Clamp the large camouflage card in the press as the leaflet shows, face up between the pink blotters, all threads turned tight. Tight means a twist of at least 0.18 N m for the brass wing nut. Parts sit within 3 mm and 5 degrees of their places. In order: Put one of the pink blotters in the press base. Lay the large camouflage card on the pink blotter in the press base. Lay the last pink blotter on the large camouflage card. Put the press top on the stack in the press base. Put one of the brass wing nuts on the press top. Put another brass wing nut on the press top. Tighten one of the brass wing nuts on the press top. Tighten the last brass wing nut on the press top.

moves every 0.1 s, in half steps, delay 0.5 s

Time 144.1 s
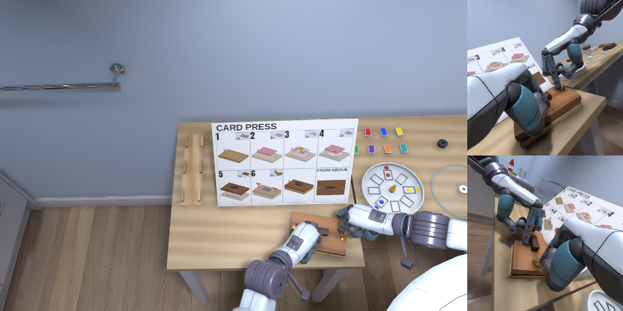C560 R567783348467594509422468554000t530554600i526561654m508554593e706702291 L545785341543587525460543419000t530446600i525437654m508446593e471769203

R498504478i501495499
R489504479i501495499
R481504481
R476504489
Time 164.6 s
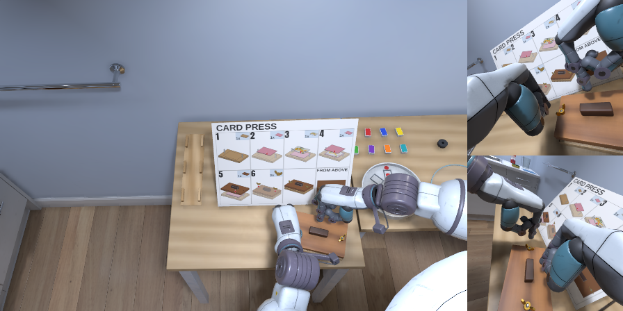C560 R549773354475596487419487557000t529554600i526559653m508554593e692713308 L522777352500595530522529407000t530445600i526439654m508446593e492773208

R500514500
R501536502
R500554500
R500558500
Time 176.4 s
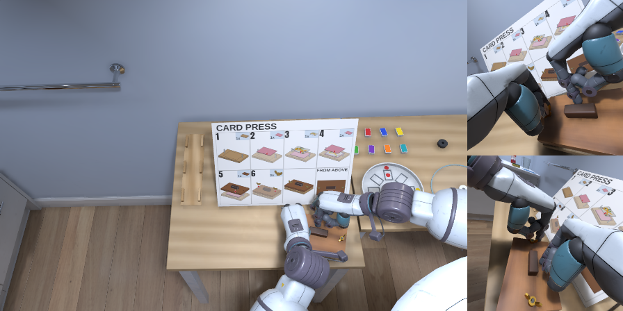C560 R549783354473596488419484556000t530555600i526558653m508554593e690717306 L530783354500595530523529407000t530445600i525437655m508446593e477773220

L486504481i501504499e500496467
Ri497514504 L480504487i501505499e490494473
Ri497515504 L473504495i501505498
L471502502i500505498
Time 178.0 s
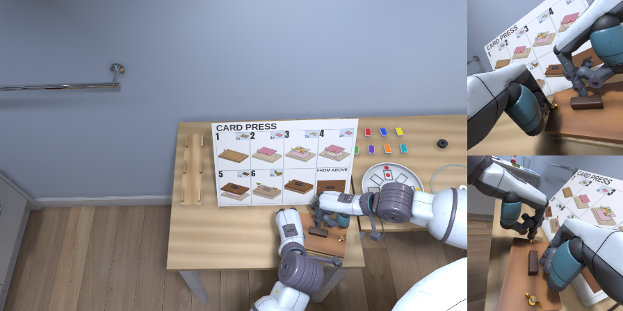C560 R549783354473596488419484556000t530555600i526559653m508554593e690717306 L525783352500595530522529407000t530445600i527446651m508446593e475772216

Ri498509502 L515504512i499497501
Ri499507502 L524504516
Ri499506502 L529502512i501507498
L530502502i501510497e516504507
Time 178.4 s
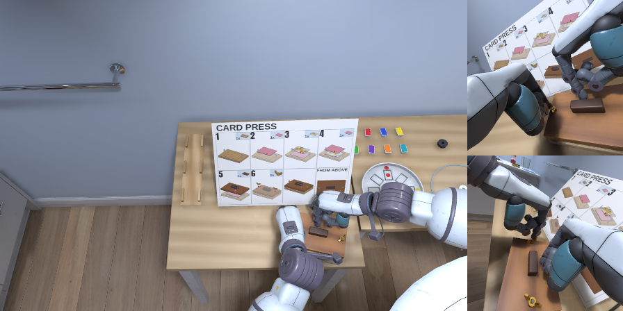C560 R549783355473596488419484556000t530555600i526558653m508554593e690717306 L525783353500595530522529407000t530445600i526442653m508446593e475773217

L526502493i502510496
Ri499505501 L522504486i502509496
Ri499504501 L518504479i502509496
L511502476i501508496
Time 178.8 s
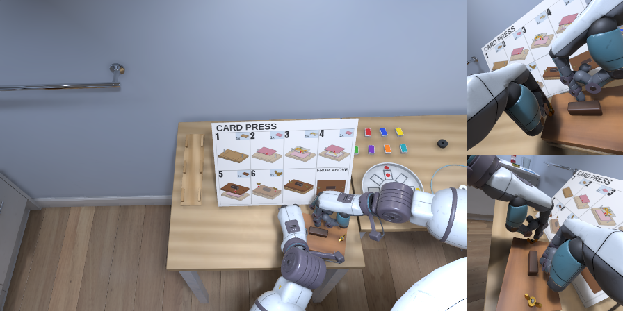C560 R549783355473596488419484556000t530555600i526558652m508554593e690717306 L528783355500595530522529407000t530445600i526438654m508446593e478773218

Ri499505502 L501502476i501507497
Ri499504502 L491504478
Ri499502501 L484502482i499497502
Ri499501501 L479502489i499495502
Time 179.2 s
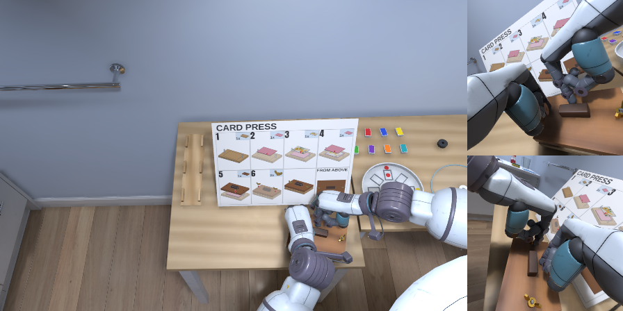C560 R549783355473596488419484556000t530555600i526557652m508554593e690717306 L532783353500595530522529407000t530445600i527446651m508446593e480773217

Ri500499499 L476504496i499495502
Ri500499499 L478504502i499497501
Ri500499499 L487502506
Ri500499500
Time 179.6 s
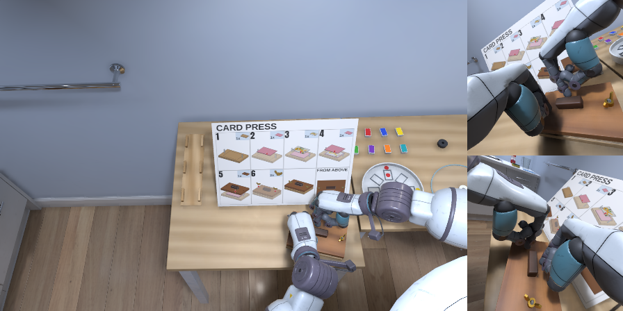C560 R549783355473596488419484556000t530555600i526557652m508554593e690717306 L532783347500595530522529407000t530446600i528449650m508446593e479772212

Ri500500501
Ri500499500
Ri500497499
Ri500499499
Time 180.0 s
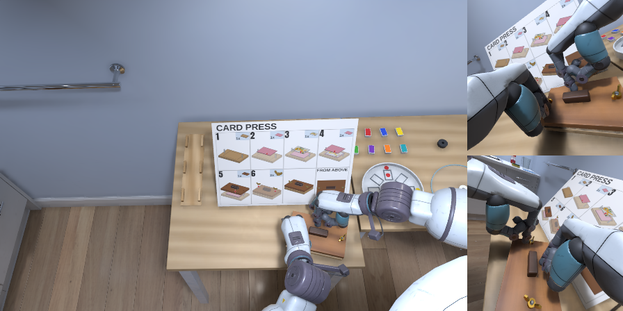C560 R548784355473596488419484556000t530555600i527556652m508554593e690717306 L527784346500595530522529407000t530446600i526441654m508446593e476772210

L499504503
Ri500499499 L501504502
Ri499502500
Ri499503500
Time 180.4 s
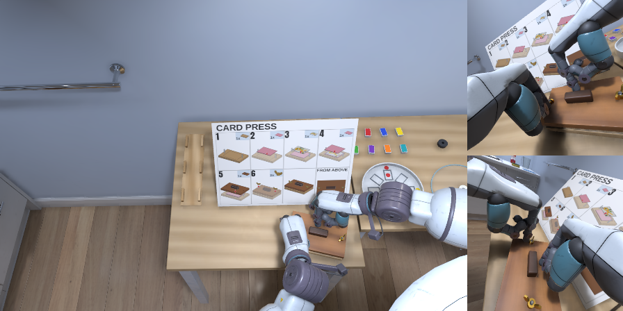C560 R549783355473596488419484556000t529554600i527556652m508554593e690717306 L527783346500595530522529407000t530446600i526439654m508446593e476772210

Ri499503501 L500504504
Ri499504501
Rt500502500i500501500
Ri500502500 L497504507
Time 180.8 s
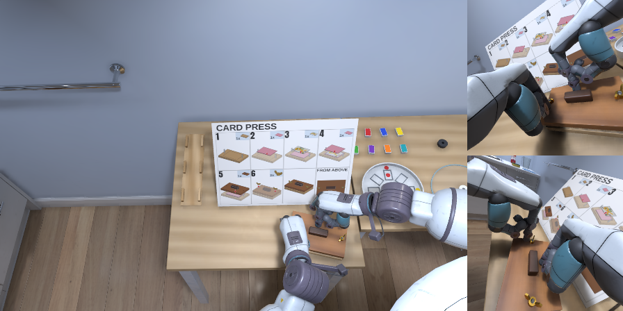C560 R549784355473596488419484556000t529552601i526556652m508554593e690717306 L527783346500595530522529407000t530445600i526439654m508446593e476772210

L494504509
Ri499505502 L490504511
Ri498506502 L490502511
Ri499503501 L491504513
R507550496i499504501 L494504513e490500511
L495504515
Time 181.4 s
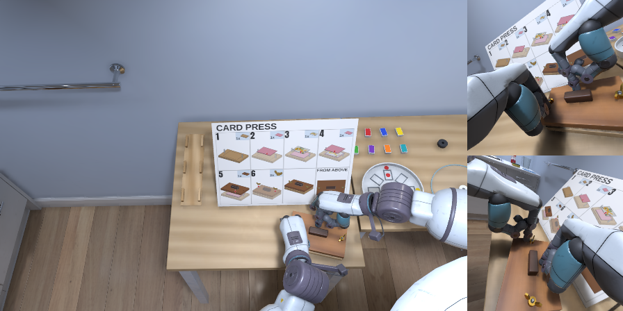C560 R549784355473596488419484556000t529552601i527556652m508554593e690717306 L527784346500595530522529407000t530445600i526439654m508446593e475772210

L498502515
Ri499503501 L498502515
L501502516
Rt500501500i499504501 L501504516
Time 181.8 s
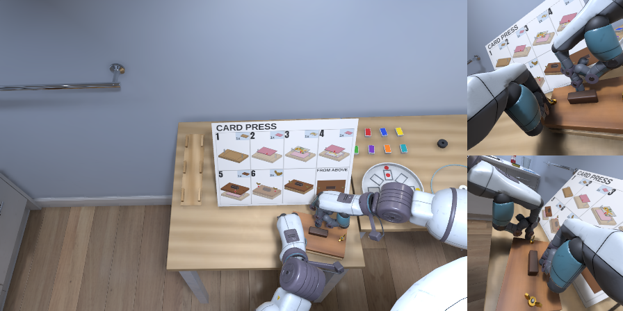C560 R549784354473596488419484556000t529552601i526556652m508554593e690717306 L525784348500595530522529407000t530445600i526439654m508446593e474772212

Ri499506502 L503504517
Ri499504501 L506504517
Ri499505501 L508504516
Ri499507502 L510504515i500498501
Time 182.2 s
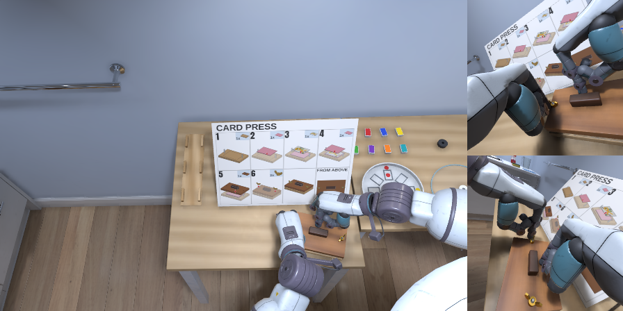C560 R549784354473596488419484556000t529552601i526556652m508554593e690717306 L525784350500595530522529407000t530446600i526441653m508446593e473772214

Ri499505502 L513504513
Ri499506502 L515504512
Ri498508502 L515502512i500499500
L515502509
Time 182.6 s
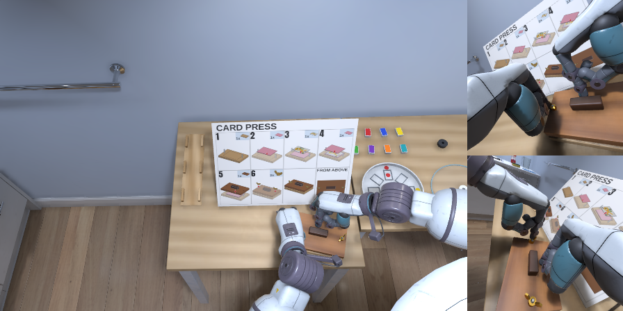C560 R549784354473596488419484556000t529552601i526556652m508554593e690717306 L525784352500595530522529407000t530446600i526441653m508446593e474772216

Ri498509502 L516504507
L517504504i499499500
L515504502
Ri498510502 L514502500
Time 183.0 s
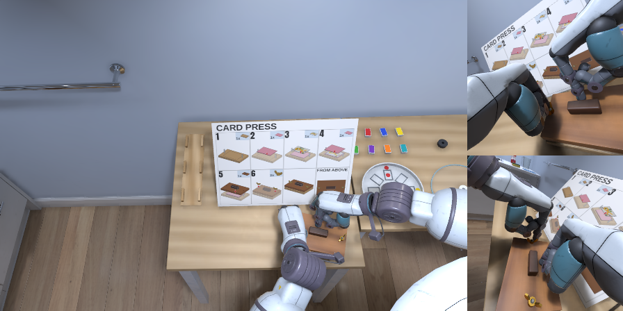C560 R549784355473596488419484556000t529552601i526556652m508554593e690717306 L527784354500595530522529407000t530446600i526440654m508446593e476773218

Ri498510502 L516504499
Ri498510502 L517502497
Ri498510502 L516502495
Ri498511502 L512502493
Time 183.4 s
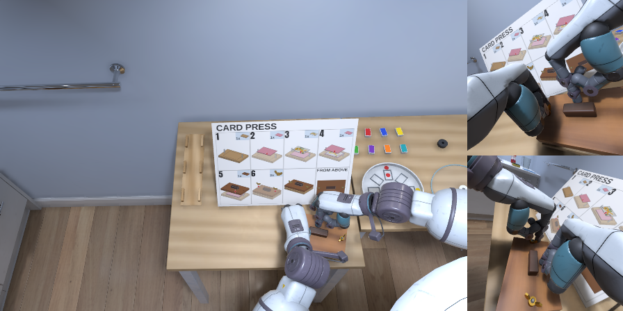C560 R549784354473596488419484556000t529552601i526556652m508554593e690717306 L529784354500595530522529407000t530446600i526439654m508446593e479773218

Ri498511502 L509504492e498500494
Ri498511502 L508504490
Ri498511502 L506504491i500502500
Ri498511502 L505502490
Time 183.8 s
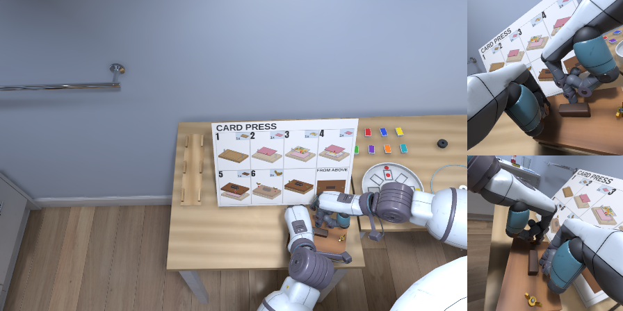C560 R549784354473596488419484556000t529552601i526556652m508554593e690717306 L532784353500595530522529407000t530446600i525438654m508446593e480774218

Ri498512502 L503502489i501505498
L501502487i500504499
Rt501502499i497512502 L500502488
Ri498510503 L498502489i501507498
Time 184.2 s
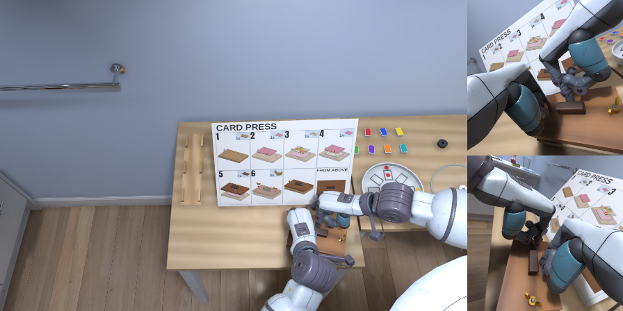C560 R549784354473596488419484556000t529552601i526557652m508554593e690717306 L533784352500595530522529407000t530445600i525437655m508446593e480773216

L494502490
Rt500501500i497510505 L500502504i501510497
Li502511497
Rt500501500i496516506 Li502511497
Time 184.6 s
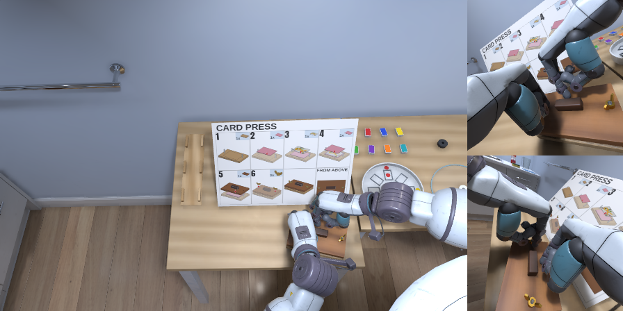C560 R549784355473596488419484556000t529553601i526559651m508554593e690717306 L533784349500595530522529407000t530445600i524432656m508446593e480773214

Ri497511504 Li502511496
hold
Ri498510503
Ri498508502 Li500504498
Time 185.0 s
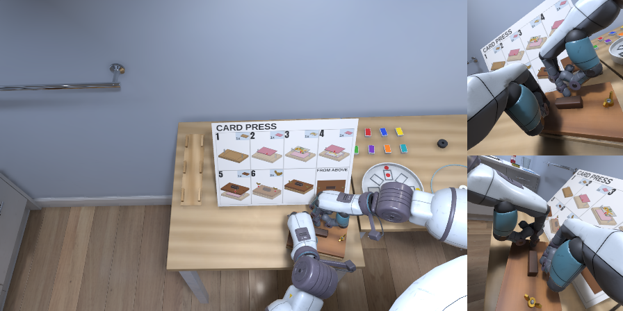C560 R549783355473596488419484556000t530554600i526558652m508554593e690717306 L533784349500595530522529407000t530445600i525438654m508446593e480773214

L496502505i500503499
Ri498510503 L495502503i500501500
Ri497511504 L493502500i500499500
L489500497
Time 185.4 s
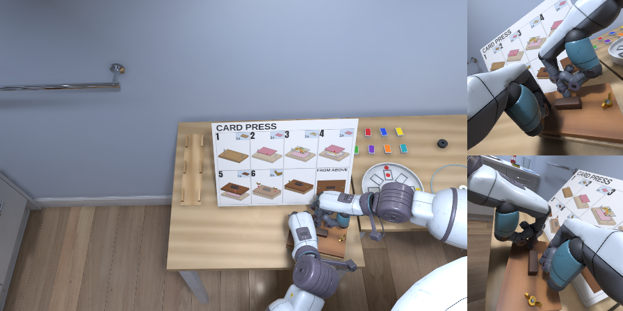C560 R549783354473596488419484556000t530555600i526558653m508554593e690717306 L533784349500595530522529407000t530446600i527444652m508446593e481773214

Ri498509503 L485500498
Ri498511502 L483502499
L481502500500498500500i499501500
L478502499
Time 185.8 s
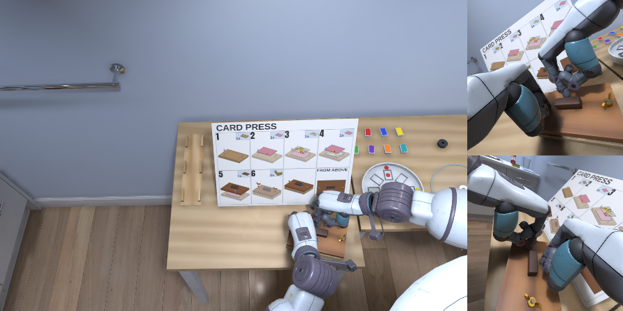C560 R549783355473596488419484556000t530555600i526558653m508554593e690717306 L533784348500596530522529407000t530447600i527444652m508446593e480773214

Ri497512502 L478504502
L477504505i499497501
Ri497513503 L476504508i499497501
L474504512
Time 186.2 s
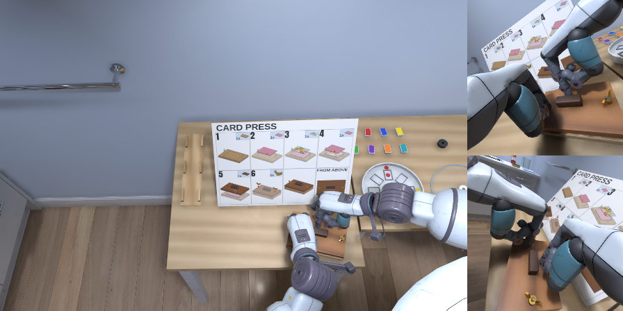C560 R549784354473596488419484556000t530554600i526559653m508554593e690717306 L532783347501595530522529407000t530447601i527445652m508446593e479773212

Ri497513503 L474504514i498495502
Ri497513503 L474504514i498492503
L479504511i497490504
Ri497514503 Li497488504
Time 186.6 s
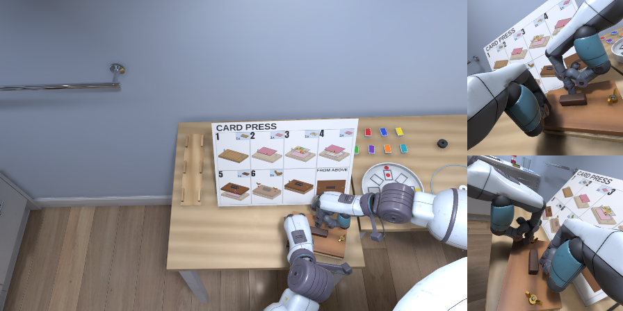C560 R550784354473595488419484556000t530554600i526559653m508554593e690717306 L530783347501595530522529407000t530446600i527447651m508446593e477772211

Li497486505
L483504511
Li497487504
R500550500 Li497486504
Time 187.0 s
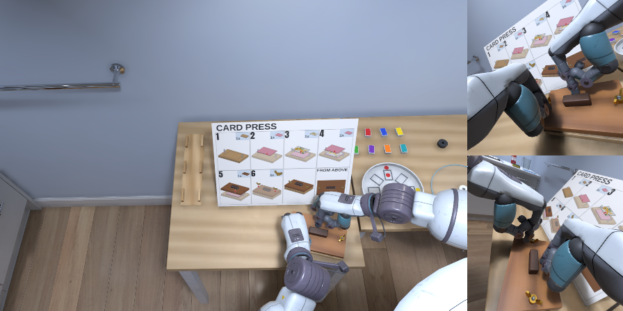C560 R550784354473595488419484556000t530554600i526559653m508554593e690717306 L528783348501595530522529407000t530447600i528450650m508446593e476772212

Lt500498499i496485505
Li496484505
Li496482505
L492500503t500498499i496480506
L504494491t500498499i495479506e503498489
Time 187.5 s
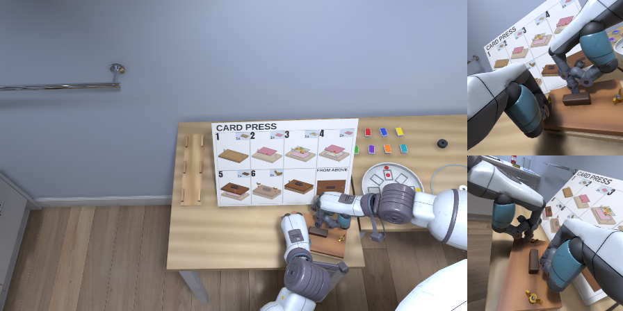C560 R550784354473596488419484556000t530554600i526560654m508554593e690717306 L528783347501595530522529407000t529448601i527447651m508446593e476772212

L505480490i495478506e504500495
Ri497515504 L502468499i496481504
L498476504500500500500t500499500i497486503
Ri497515504 Li500501500
L499502506i501509498
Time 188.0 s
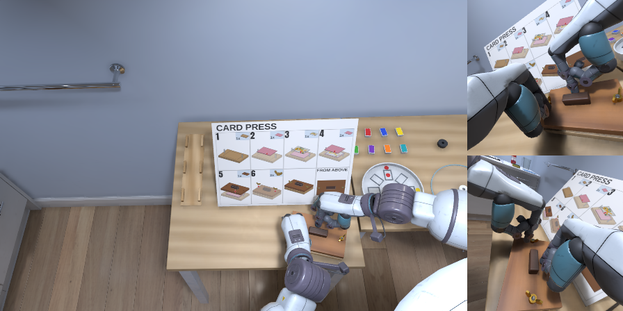C560 R550784354473596488419484556000t530554600i526559653m508554593e690717306 L529783346500595530522529407000t529447600i526441653m508446593e477772211

Ri497515504 Li502514497
R505550497i497514504
hold
R505548497 L500500504
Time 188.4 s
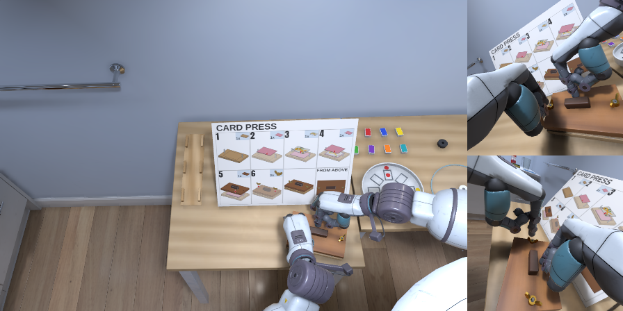C560 R549783354473596488419484556000t530554600i526558653m508554593e690717306 L529778345500595531523530407000t529445600i524426657m508446593e477772211

R505526497497500495500i497513503 L497478507i500501500
R507496496 L494452509
R505458504i497513503 L481430522
R503422517i498510503 L465422531e491504560
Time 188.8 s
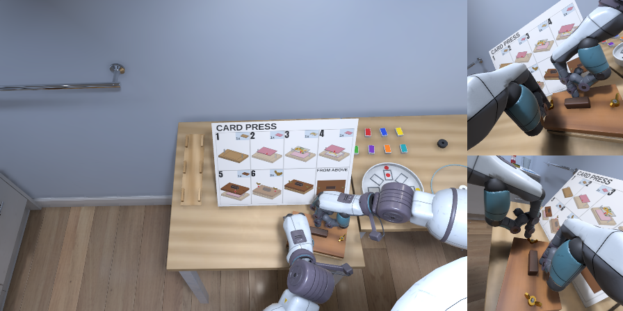C560 R549783354473596488419484556000t530555600i526558653m508554593e690717306 L529778345500595530523530407000t529445600i526439654m508446593e477772212

R506404529i501495499 L456424535e483502570
R509412541i501491498 L457436534e483500567
R511420547i501492498 L466452529e487500555
R511426547i501495499 L474460523
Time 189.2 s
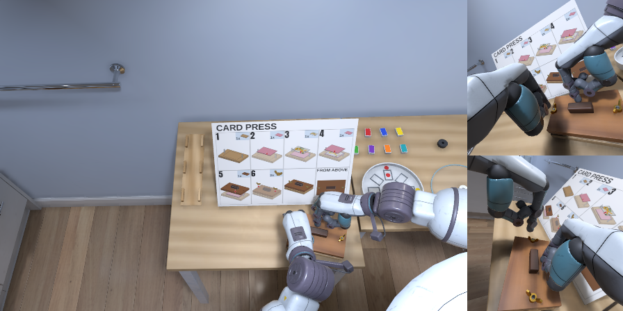C560 R550781354475596487419486557000t530555600i524571656m508554593e691716306 L528770347500595530522530407000t529445600i526440654m508446593e478773216

R510442539i501495499 L484478512
R508454531i501495499 L493494504
R505474516
R502490506
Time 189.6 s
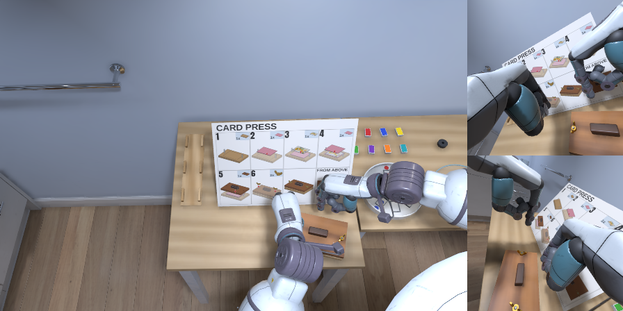C560 R552761362475596488419486556000t530555600i525565655m508554593e693707312 L520755354501595531522530407000t529445600i526440654m508446593e475774229

hold
hold
hold
hold
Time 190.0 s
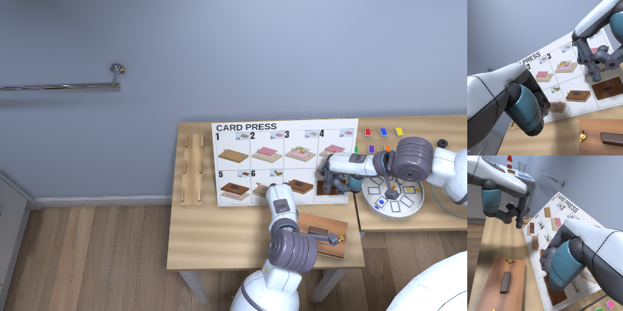C560 R553751368475596487419486556000t530555600i526560654m508554593e693702315 L518752356500595530523529407000t529445600i526440654m508446593e475774233

hold
R501506497 L500504496
hold
hold
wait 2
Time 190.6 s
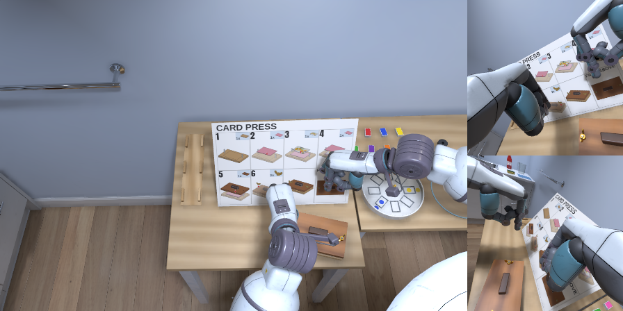C560 R553751369475596487419486556000t530555600i526560654m508554593e693703315 L518752356500595530523530407000t529445600i526440654m508446593e475774233

hold
hold
hold
hold
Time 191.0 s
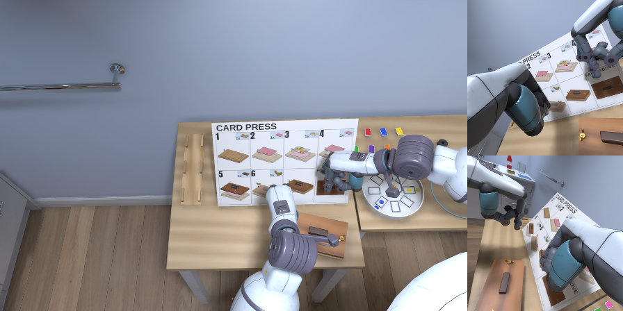C560 R553751368475596487419486556000t530555600i526560654m508554593e693703315 L518752355500595530523530407000t529445600i526440654m508446593e475773232

hold
hold
hold
hold
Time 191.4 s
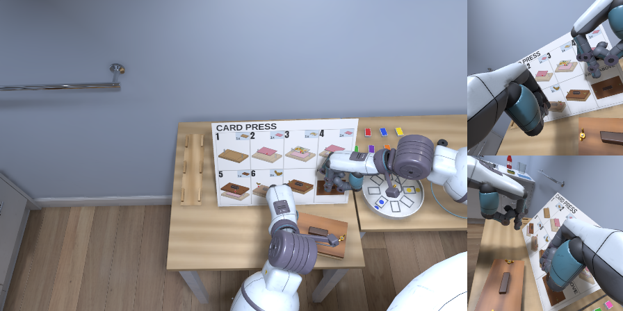C560 R553751368475596487419487556000t530555600i526560654m508554593e693703315 L518752355500595530523529407000t529445600i526440654m508446593e475773232

hold
hold
hold
hold
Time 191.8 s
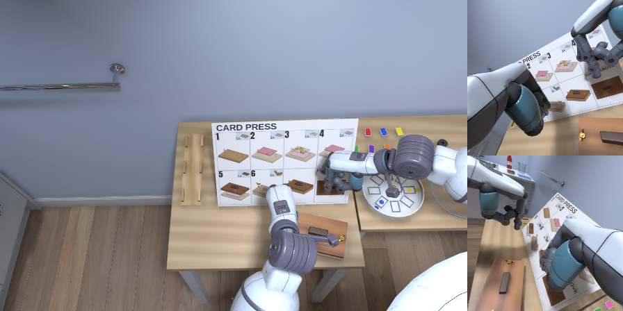C560 R553751368475596487419487556000t530555600i526560654m508554593e693703315 L518752355500595530523529407000t529445600i526440654m508446593e475773232

done
